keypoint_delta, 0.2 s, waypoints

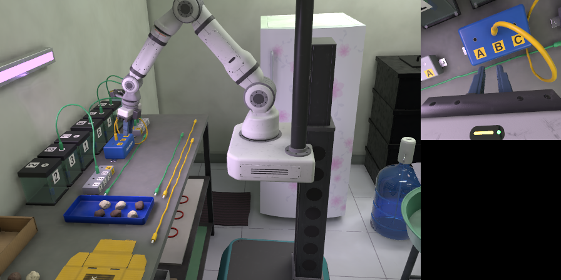R -381 606 1481, -23 97 9, 36 0 93, 21. Base. Camera 1518, -2 41 91, 100 5 0

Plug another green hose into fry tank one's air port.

R513500509521503486508503490 B500500500
